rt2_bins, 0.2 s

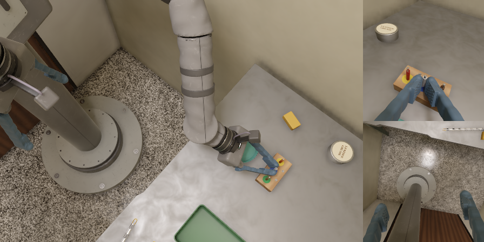R 327 -94 1173, 0 0 -100, 18 -98 0, 124. L 782 118 840, 83 13 -54, 15 -99 -1, 5. Camera 666 -147 1736, -17 27 -95, 86 51 -1

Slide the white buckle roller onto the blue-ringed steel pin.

0 128 128 128 128 128 128 0 128 128 128 128 128 128 213
